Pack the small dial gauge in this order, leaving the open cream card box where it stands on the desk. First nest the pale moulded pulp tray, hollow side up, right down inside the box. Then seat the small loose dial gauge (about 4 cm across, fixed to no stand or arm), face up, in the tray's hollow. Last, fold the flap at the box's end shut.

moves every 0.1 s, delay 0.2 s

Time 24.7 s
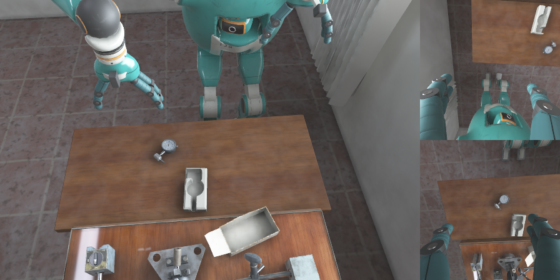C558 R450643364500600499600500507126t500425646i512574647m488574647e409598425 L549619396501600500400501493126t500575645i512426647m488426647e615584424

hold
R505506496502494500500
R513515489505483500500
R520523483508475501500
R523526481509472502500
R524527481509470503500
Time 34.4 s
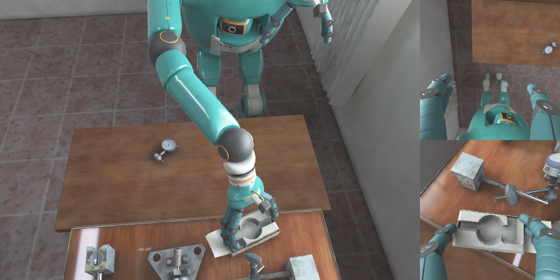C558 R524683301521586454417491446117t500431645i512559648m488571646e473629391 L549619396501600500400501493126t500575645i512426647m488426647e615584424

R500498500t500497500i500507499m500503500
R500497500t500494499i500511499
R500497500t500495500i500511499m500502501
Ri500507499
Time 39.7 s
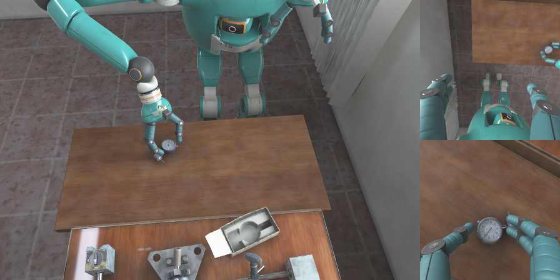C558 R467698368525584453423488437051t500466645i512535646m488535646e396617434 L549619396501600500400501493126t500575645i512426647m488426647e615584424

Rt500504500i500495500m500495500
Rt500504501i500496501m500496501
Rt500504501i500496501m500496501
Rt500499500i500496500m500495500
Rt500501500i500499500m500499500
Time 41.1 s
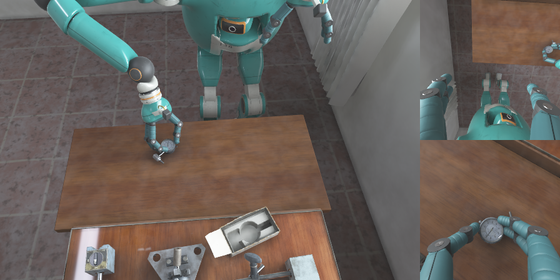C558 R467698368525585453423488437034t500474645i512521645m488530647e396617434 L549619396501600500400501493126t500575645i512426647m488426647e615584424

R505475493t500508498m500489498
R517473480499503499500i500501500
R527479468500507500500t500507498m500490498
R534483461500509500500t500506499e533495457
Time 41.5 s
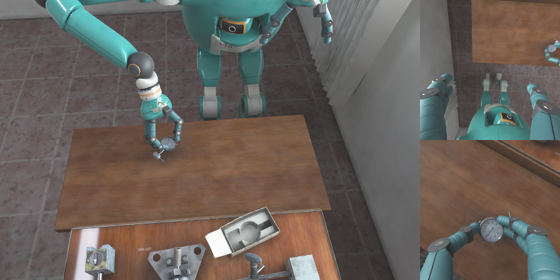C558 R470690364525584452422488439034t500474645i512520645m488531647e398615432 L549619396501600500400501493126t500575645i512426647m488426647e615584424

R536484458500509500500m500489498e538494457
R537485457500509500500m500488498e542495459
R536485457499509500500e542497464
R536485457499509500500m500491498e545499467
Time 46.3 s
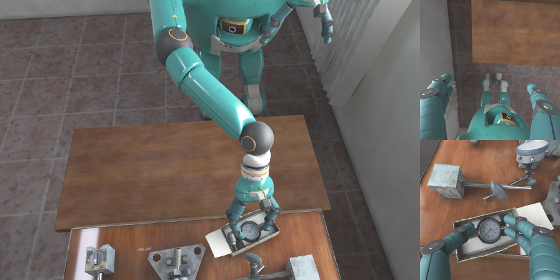C558 R522681300503582443403490480050t500465645i512532647m488533647e472625392 L549619396500600500400500493126t500575645i512426647m488426647e615584424

R462487492501499486500
R458491493501499487500
R462502495501500489500
R474517497501500494500
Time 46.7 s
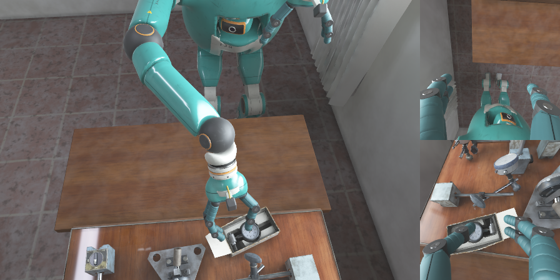C558 R508674297521580444403510478049t500466646i512532647m488533647e453625393 L549619396501600500400501493126t500575645i512426647m488426647e615584424

R489526499
R500524501
R507516503
R510508505
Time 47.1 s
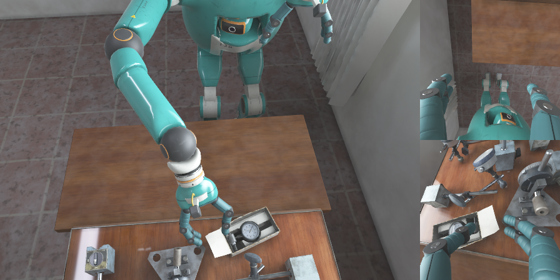C558 R498681296527579445404518478048t500467646i512532647m488533647e447630393 L549619395501600500400501493126t500575645i512426647m488426647e615584424

R511500504
R511491501
R514486500
R517484500
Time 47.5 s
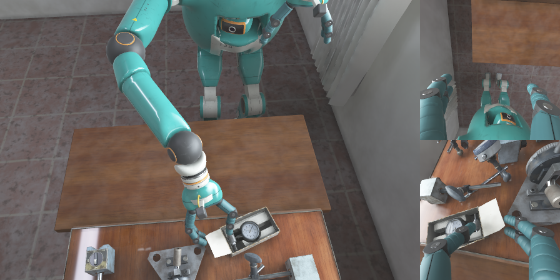C558 R503683297527579445404517478048t500467646i512532647m488533647e449630393 L549619396501600500400501493126t500575645i512426647m488426647e615584424

R520486501
R522491501
R522495501
R521500502
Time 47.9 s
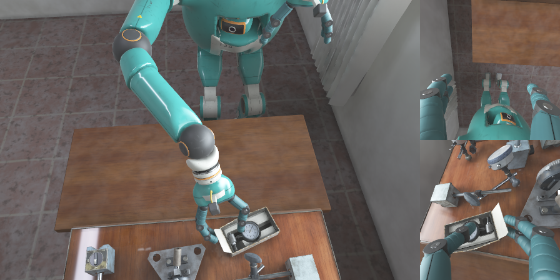C558 R510677298527579445404518478048t500467646i512532647m488533647e455627392 L549619396501600500400501493126t500575645i512426647m488426647e615584424

R519503504
R516507505
R513509505e506499500
R509510504
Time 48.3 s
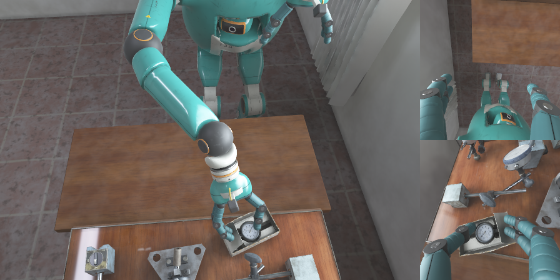C558 R519677299527579445404517478048t500467646i512532647m488533647e460628391 L549619396501600500400501493126t500575645i512426647m488426647e615584424

R506508503
R504507502
R502504501
hold
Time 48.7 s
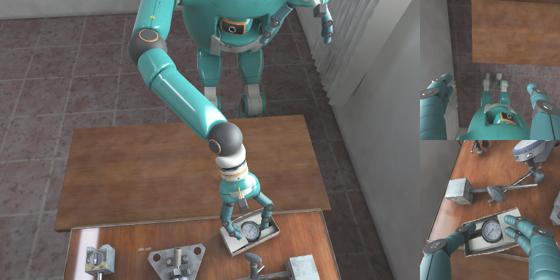C558 R523681300527579445404517478048t500467646i512532647m488533647e462628391 L549619396501600500400501493126t500575645i512426647m488426647e615584424

Rm500499500
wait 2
R500489502t500499500i500501500m500501500
R499476506t500497500i500504500m500503500
R494469518
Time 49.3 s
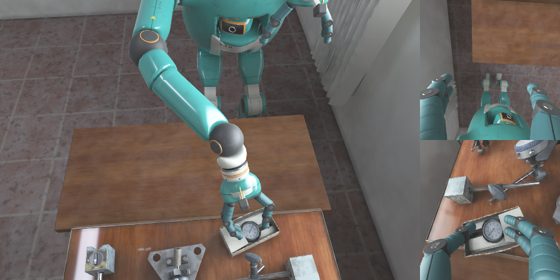C558 R523681301527579445404517478048t500467646i512532647m488532646e461627391 L549619396501600500400501493126t500575645i512426647m488426647e615584424

R489470532t500496500i500504500m500504500
R485472541t500496500i500504500m500504500
R485474544t500496500m500504500
R486476543t500496500i500504500m500504500
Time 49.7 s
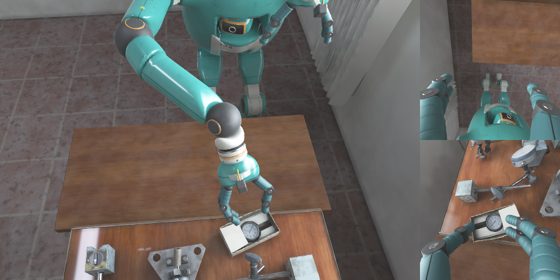C558 R520669311527579445404517478055t500463646i512536647m488535646e448616395 L549619396501600500400501493126t500575645i512426647m488426647e615584424

R488479538t500497500
R490484528
R493490519m500502500
R497495509t500499500i500501500m500501500
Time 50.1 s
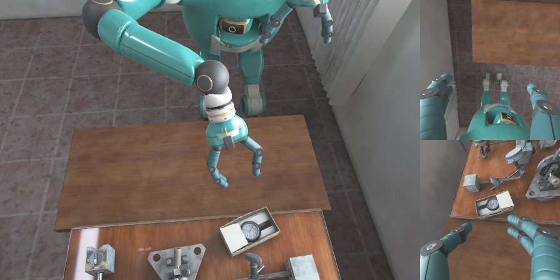C558 R514659328527579445404518478063t500459645i512539647m488539646e435609401 L549619396501600500400501493126t500575645i512426647m488426647e615584424

hold
hold
R501500500
hold
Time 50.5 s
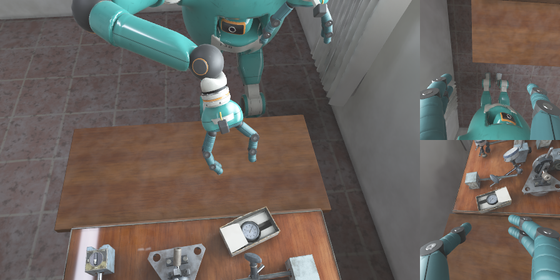C558 R513657332527579445404518478064t500459645i512540647m488540646e433608402 L549619396501600500400501493126t500575645i512426647m488426647e615584424

hold
hold
hold
hold
